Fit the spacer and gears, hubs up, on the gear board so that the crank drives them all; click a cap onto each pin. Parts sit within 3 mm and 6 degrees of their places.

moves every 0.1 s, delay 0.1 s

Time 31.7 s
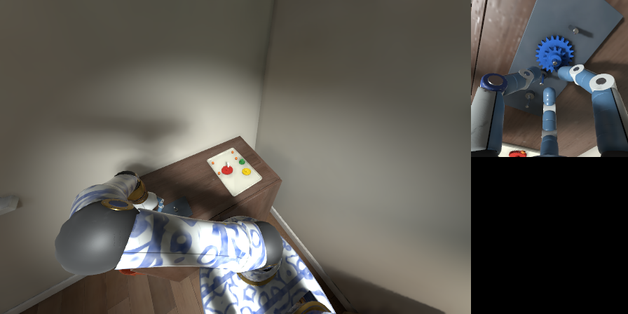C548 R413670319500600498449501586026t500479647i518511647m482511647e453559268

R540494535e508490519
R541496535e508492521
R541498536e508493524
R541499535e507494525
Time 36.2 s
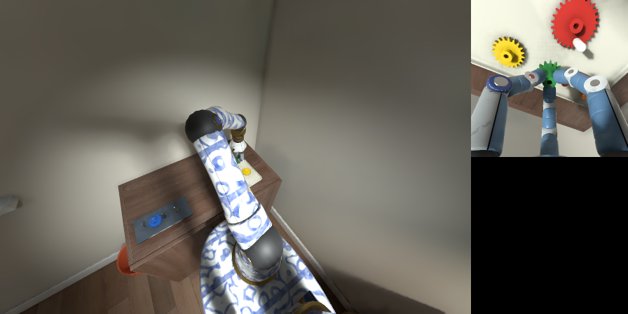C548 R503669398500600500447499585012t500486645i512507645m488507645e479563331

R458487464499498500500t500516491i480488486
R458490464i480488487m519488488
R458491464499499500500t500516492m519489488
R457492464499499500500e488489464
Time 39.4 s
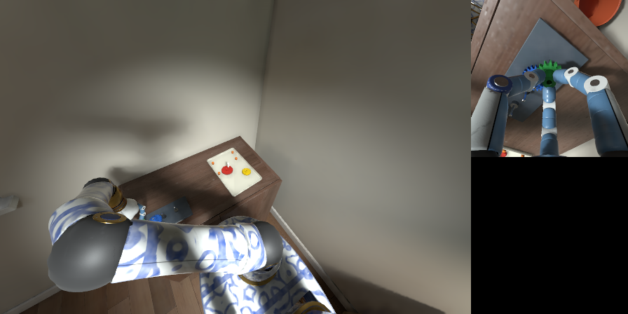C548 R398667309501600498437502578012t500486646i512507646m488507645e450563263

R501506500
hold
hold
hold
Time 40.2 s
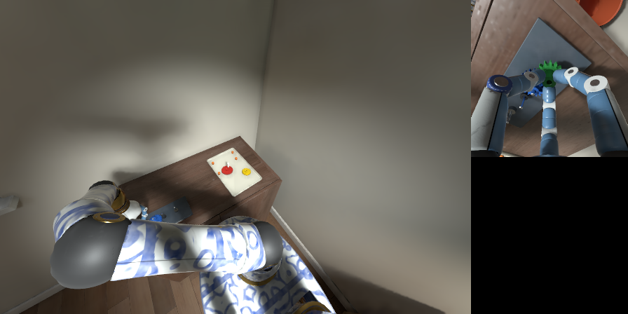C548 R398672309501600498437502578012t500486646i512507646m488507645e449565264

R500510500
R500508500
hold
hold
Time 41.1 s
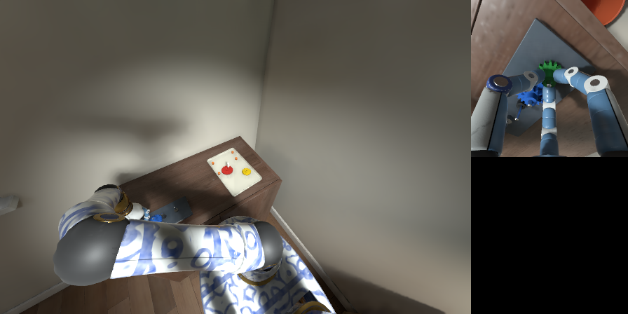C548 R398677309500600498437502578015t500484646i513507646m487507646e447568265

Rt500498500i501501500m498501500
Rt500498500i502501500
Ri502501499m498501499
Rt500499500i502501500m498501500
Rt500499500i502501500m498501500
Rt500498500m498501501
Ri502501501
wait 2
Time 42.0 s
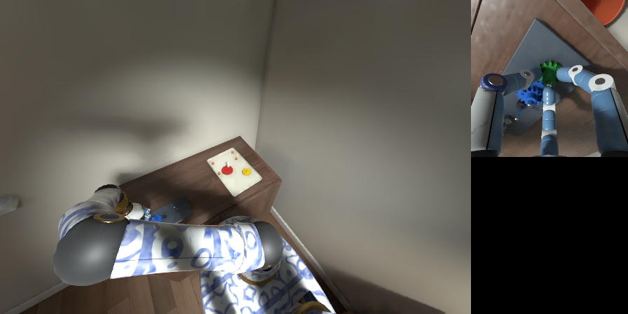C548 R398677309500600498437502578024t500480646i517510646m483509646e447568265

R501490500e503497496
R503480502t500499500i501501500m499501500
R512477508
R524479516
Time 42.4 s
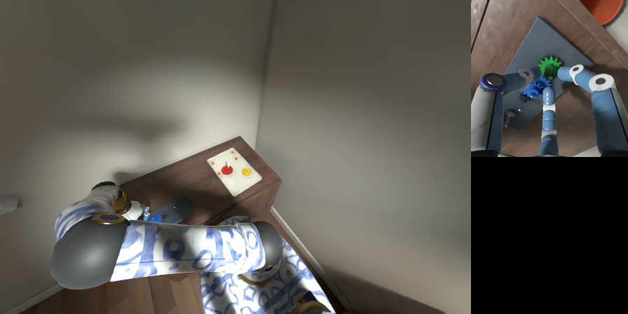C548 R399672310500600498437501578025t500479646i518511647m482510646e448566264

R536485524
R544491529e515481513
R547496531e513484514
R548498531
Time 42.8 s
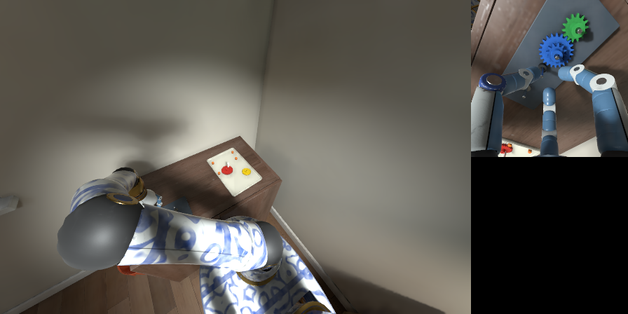C548 R412666318500600498437501578027t500479646i518511647m482510646e455557268

R548500531
R547501531
R547501531e510492520
R547502531501500500500e509494521
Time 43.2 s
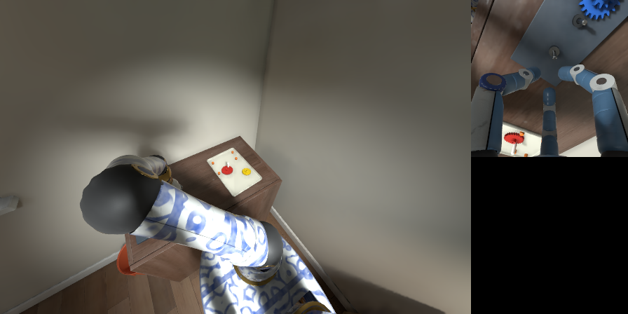C548 R434666333500600498437501578027t500479646i518511647m482510646e460551277

R547503531
R547503531
R548504531
R548504530
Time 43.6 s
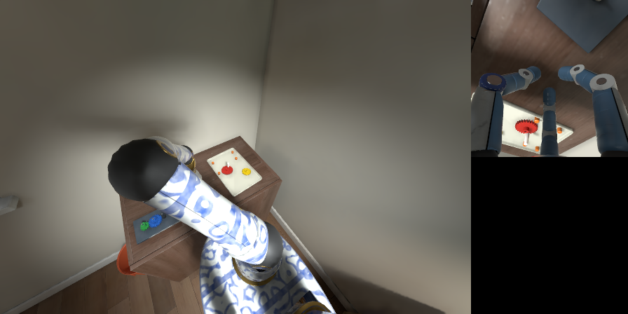C548 R454668346499600499437501578027t500479646i518511647m482510646e465549288

R547504531e507502528
R546504531
R546505531501500499500
R547505531
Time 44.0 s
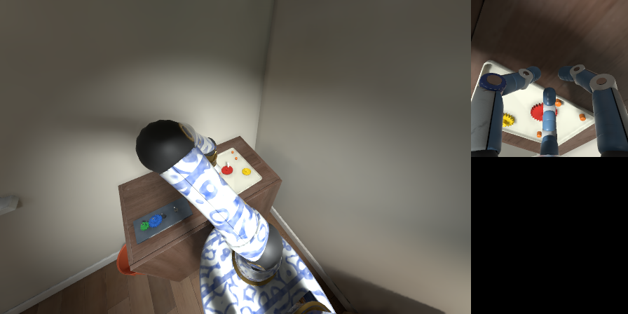C548 R472669357499600499437501578027t500479646i518511647m482510646e469549301

R547505531e512508533
R547505531e513510533
R547506531e515512534
R547506530501500500500e517512533
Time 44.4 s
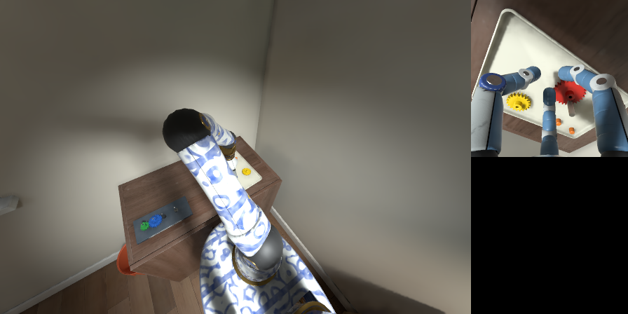C548 R494672372500600499437501578027t500479646i518511647m482510646e475552315

R544506528e517512531
R539505526e517512527
R531504521e515511521
R523503515e511508515
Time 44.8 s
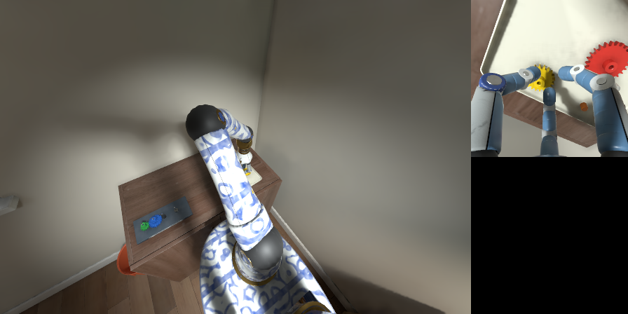C548 R511674384500600499437501578027t500479646i518511647m482510646e482558328

R513501508
hold
hold
R500500500
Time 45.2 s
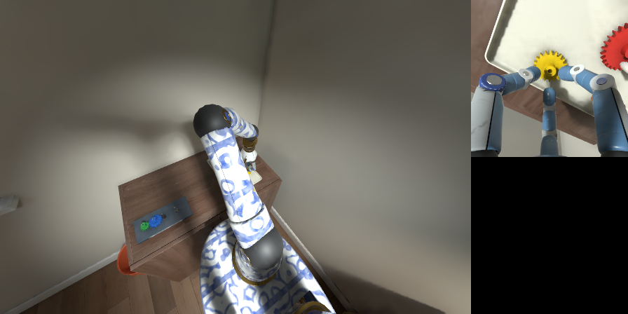C548 R516675386500600499437500578027t500479646i518511647m482510646e485560333

R500501501
R500506500
R499512500
R499513500
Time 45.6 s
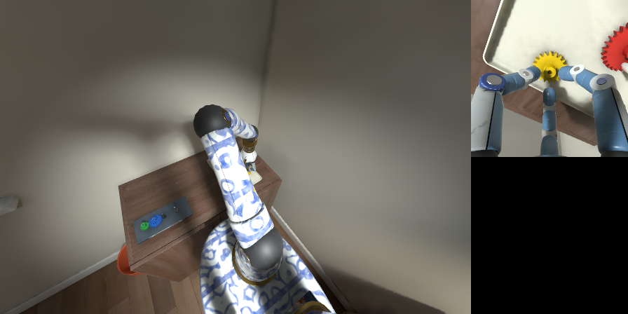C548 R516677387500600500437500578027t500479646i518511647m482510646e485561333

R499511500t500502500i497498500m502499500
R500508499501500500500t500504500i495497500m504498500
R501505500m504498500
R500503500t500504500i496497499m504498500
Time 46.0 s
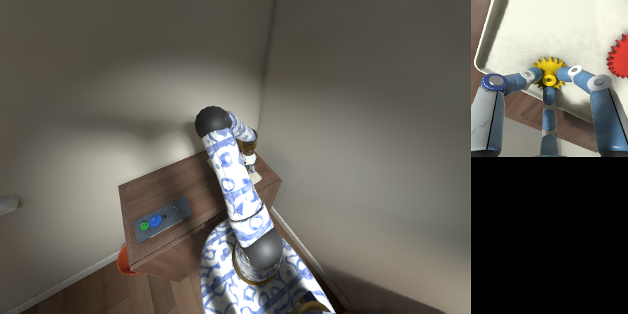C548 R516681387500600500437500578020t500481646i515509647m484509646e485563335

Rt500500501i499499500m501500500
Rt500508496i488493494m511493494
Rt500517490i477487484m522487485
Rt500521487i473484479m526485480
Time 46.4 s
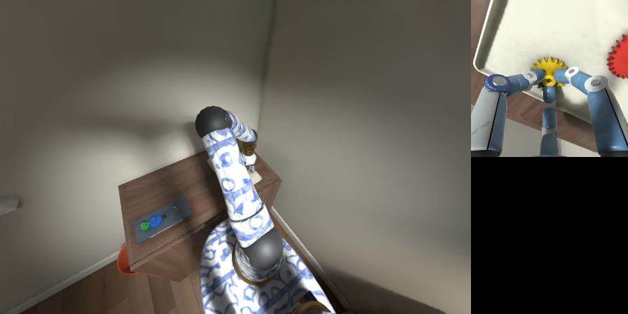C548 R516681387500600500437500578013t500484645i512507646m488507645e486563335

Rt500519489i475485481m524487482
R499500499t500520488i474484480m525486481
R492499495500502500500t500521488i473483479m526486480
R484497489500504500500t500519489i476484481m524487482
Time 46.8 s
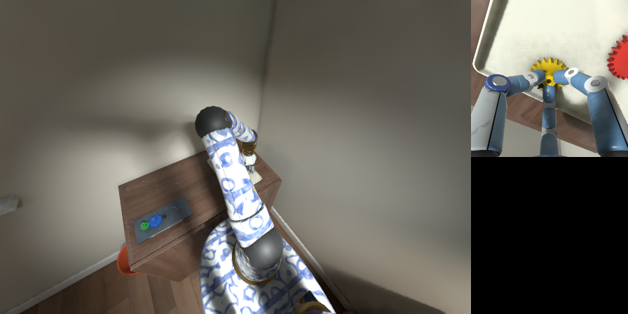C548 R516682386500600500437500578011t500485645i511507645m489506645e486563335

R474495483500505500500t500514493i481487487m519490488
R466493478500506500500e479490476
R459492473499506500500e476489470
R455491470499505500500t500515492m518490488e477488466
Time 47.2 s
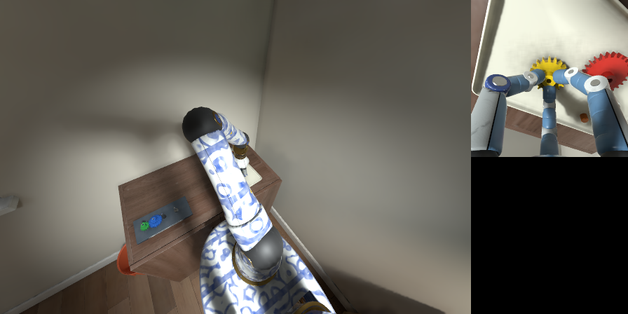C548 R504679379500600501444500583012t500485645i512507645m489506645e480560328

R454491469499505500500t500517491i478486485m521489486e479488464
R453491469499506500500t500519489i476485482m523488484e481489463
R453492469499506501500t500521487i474483479m525486481e483490463
R453492469500505501500
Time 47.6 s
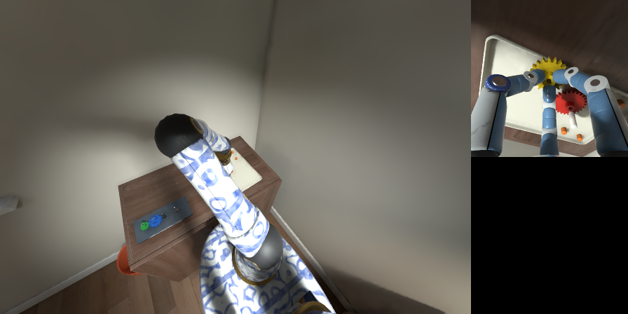C548 R484675366500600500450500587011t500485645i512507645m489506644e471554313

R453491468499505500500i474484480
R454491469499505500500i473483479
R454492469499505500500e488498464
R453492469500505501500e489500464
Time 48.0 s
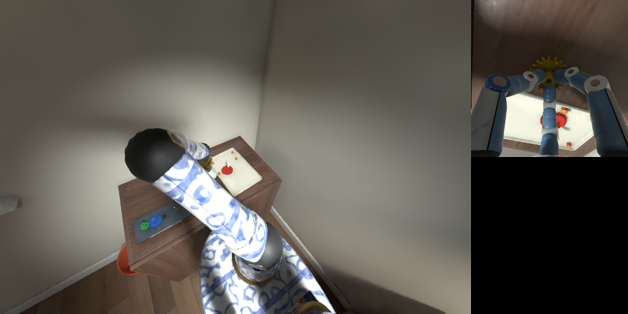C548 R464672352500600500457500590011t500485645i512507645m489506644e465551297

R453493469500505501500e490501465
R453493469499506501500
R453493469499505500500
R454493469499505500500
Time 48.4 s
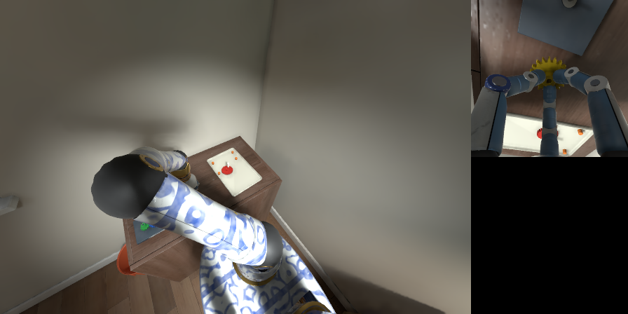C548 R444669339500600500465500594011t500485645i512507645m489506644e460552282

R457494471500505501500
R461496474500506501500e492508477
R468498479499505501500e492510481
R476500485499505500500e493509488
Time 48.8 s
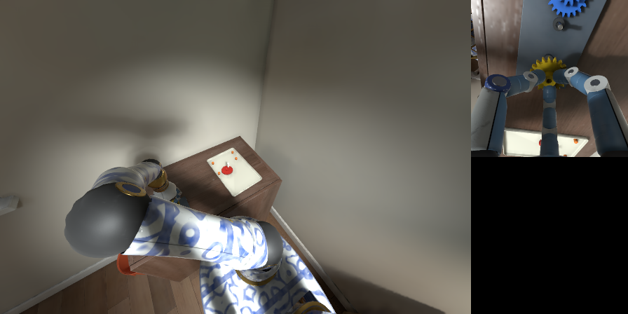C548 R427667327500600500472500596011t500485645i512507645m489506644e457554271

R488501492
R496501497500501501500
hold
hold
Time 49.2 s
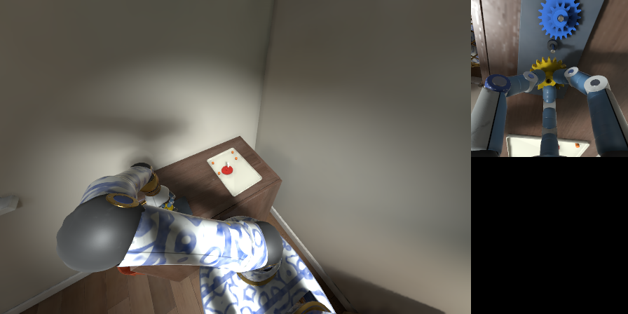C548 R422667324499600499476500597011t500485645i512507645m489506644e455557268

R492500495500501501500
R484501489500503502500t500521487i473482478m525486481
R484503488500503502500
R490504492
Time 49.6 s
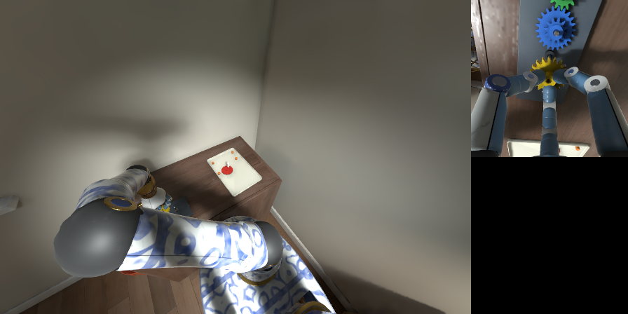C548 R418668321498600499478500598011t500485645i512507645m489506644e455557267

R496505497
R500506500
R501506501
R500506501
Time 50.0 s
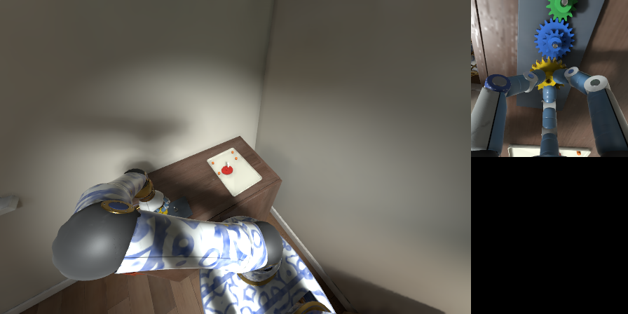C548 R416670320497600499479500598011t500485645i512507645m489506644e454558266

R500504500
hold
hold
R500504500
R500508501
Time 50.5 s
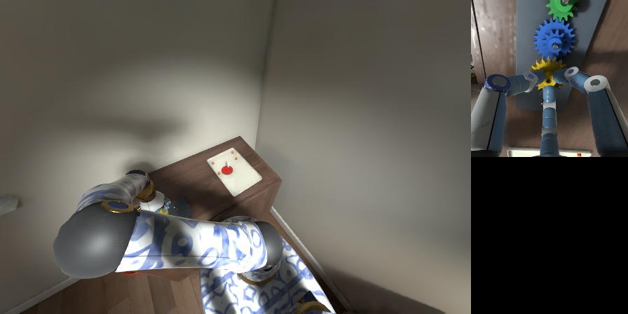C548 R416671320497600499479500598011t500485645i512507645m489507644e453559266

R500510501
R500509500
R500507500
R500506500
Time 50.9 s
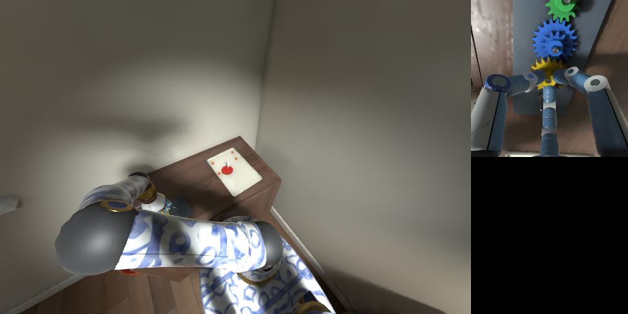C548 R416675320497600499479500598011t500485645i512507645m489506644e452561267

hold
hold
hold
Rt500517491i478485484m520489487
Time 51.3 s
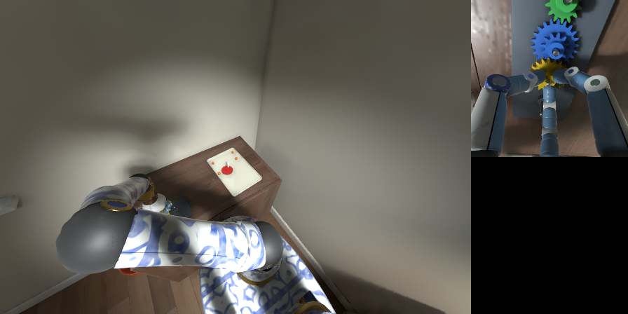C548 R416677320497600499479500598011t500485645i512507645m489507644e451562268

Rt500506497i492495495m507496496
Rt500499500i501500500m499500500
Rt500499500i501501500m499501500
Rt500499500i501501500m499501500
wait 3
R501492501t500500499e502497497
R504483504500501500500t500499499m499500499e506493496
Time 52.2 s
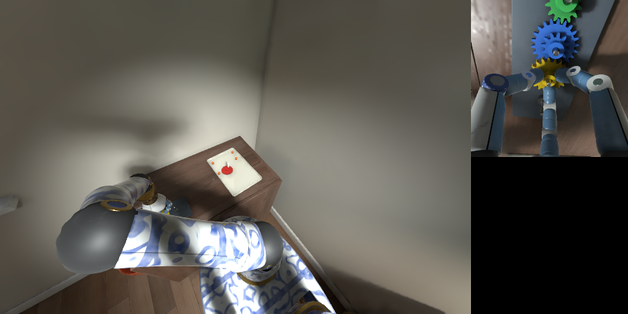C548 R416676320497600499479500598017t500483645i514508646m487508645e451562268

R512480511500502500500t500499499
R522482521500503500500t500498501i503501500m497502501
R530486529500504499500t500498502i503502501m496502502
R535491534500504499500t500498502i503502501m496502502
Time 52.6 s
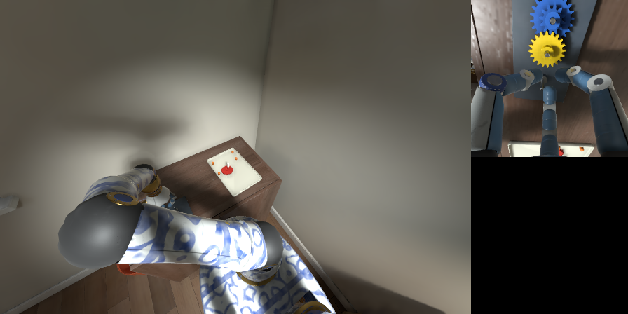C548 R423669327497600500482500598020t500481645i516509646m486509645e455557269

R537495536500504499500t500498501e504495523
R538497537500504499500m498501501e502498524
R538498537500504499500i501501500e502499525
R537499536500504499500e503500527
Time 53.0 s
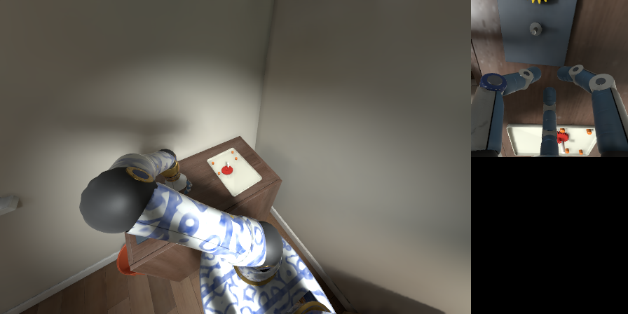C548 R438667342497600499487500599025t500479646i517510646m482510646e457555278

R537500536500504499500e503502528
R537501536500504499500e502504530
R538502537501504499500e502505531
R537503537501504499500e503506532
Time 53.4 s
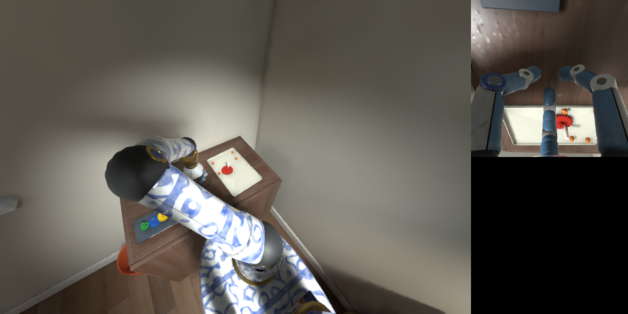C548 R454667357498600499493501600026t500479646i518511646m482510647e458555291

R538503536501504500500e505508533
R537503536500504500500
R537503537500504499500
R537504537501504499500
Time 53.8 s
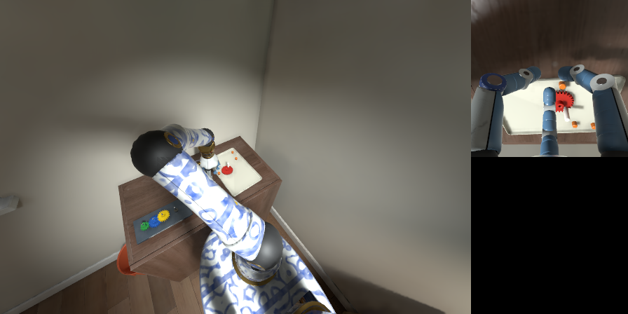C548 R470668372499600499499501600026t500479646i518511646m482510647e460558305

R535504533501504499500
R531504530501504500500e508513527
R525503525501504499500
R519502518501503499500
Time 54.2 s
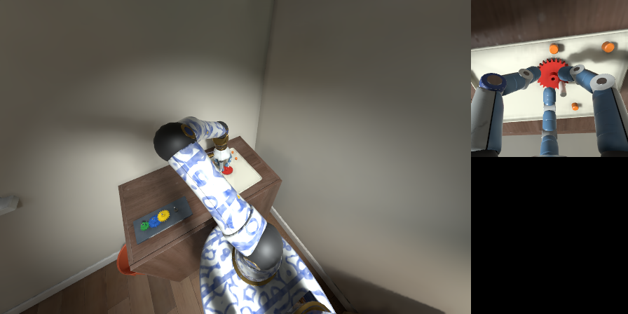C548 R484670386499600499505501600026t500479646i518511646m482510647e465564319

R510501509501502500500
R503501503
hold
hold
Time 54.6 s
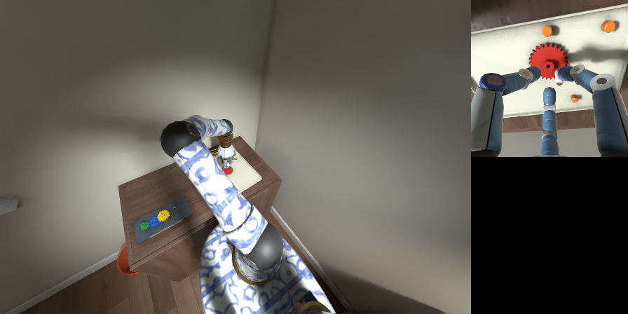C548 R487671390500600500508500600026t500479646i518511646m482510647e466566323

R501506499
R502513499
R502517499
R500517499
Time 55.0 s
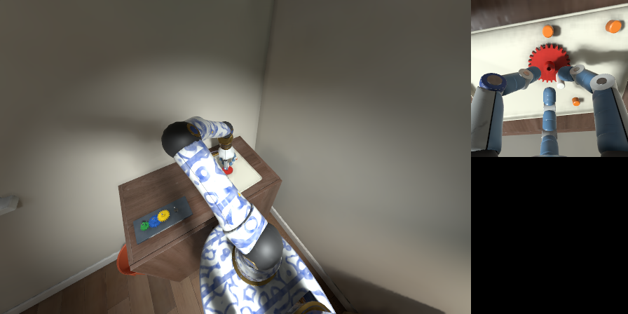C548 R488674389500600500508500600026t500479646i518511646m482510647e466567324

R500515500
R500513500t500502500i498499500m502498500
R500509500t500504500i496498500m504497500
R500505500t500504500m505497500
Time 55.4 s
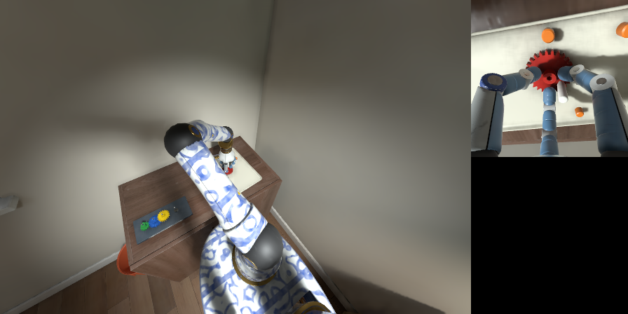C548 R488680389500600500507500600024t500480646i517510646m483510647e466570327

R500503500t500504500i496497500m504498500
Rt500504498i495497497m506497497
Rt500513494i483490490m517491490
Rt500521488i474485481m526485481
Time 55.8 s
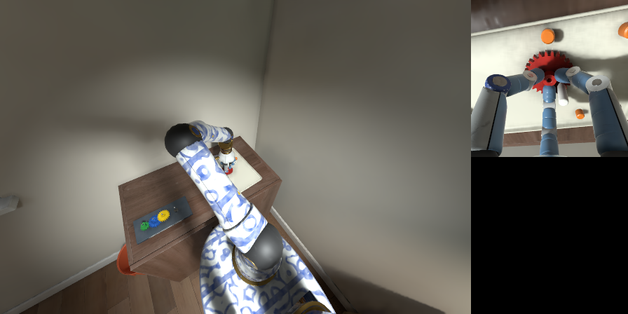C548 R488681389500600500508500600014t500484646i513508646m488507646e466571327

Rt500521488i474485481m526485481
Ri475485482m524486482
R500499500t500519489i476485483m523487483
R500492500
R498484498
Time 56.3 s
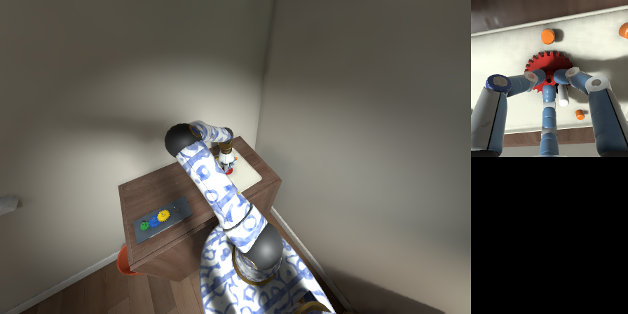C548 R488681389500600500508500600011t500485645i512508645m489506645e466571327

R490481489500499500500e494489483
R480484479500498500500
R471488470499497500500
R467491466499497500500
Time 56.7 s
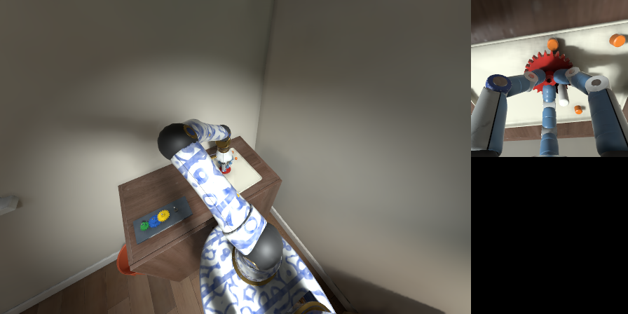C548 R484675385500600500506500600011t500485645i512508645m490506645e464566320

R465493464499497500500
R464493463499497500500e488489464
R465494463499497500500e489491464
R465495463499497500500e492492465
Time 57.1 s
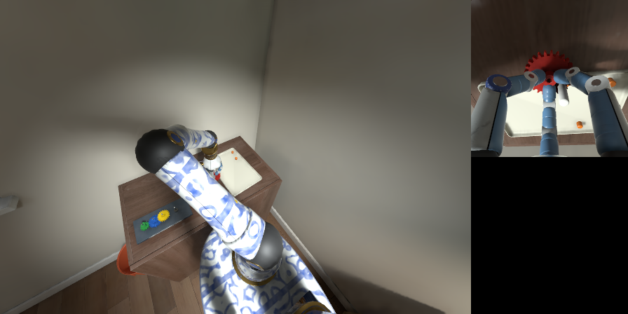C548 R469672370499600500502500600011t500485645i512508645m490506645e460560306

R465495463499498500500
R465494463499498500500i477485484m522487484
R465495463499497500500
R465495464499497500500
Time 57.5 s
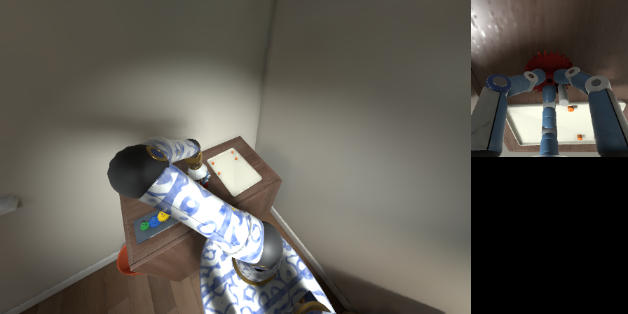C548 R454669354500600499498501600011t500485645i512508645m490506645e457556291

R467496466499497500500e498499471
R470496469499497500500e498500474
R476497475499497501500e499500480
R482498482499497501500e500499487
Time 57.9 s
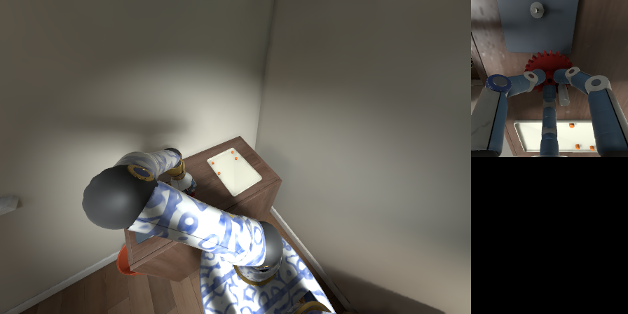C548 R441667340500600499494501600011t500485645i512507645m490506645e457555279

R490499490
hold
hold
hold
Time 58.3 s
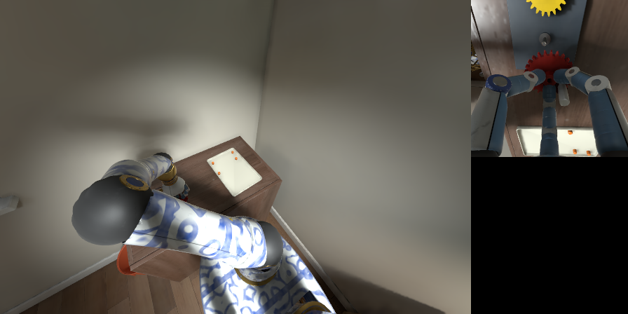C548 R435667335500600498491502600011t500485645i512507645m490506645e457555275

R491501490500501500500
R482503480501502501500
R482504480
R488504487
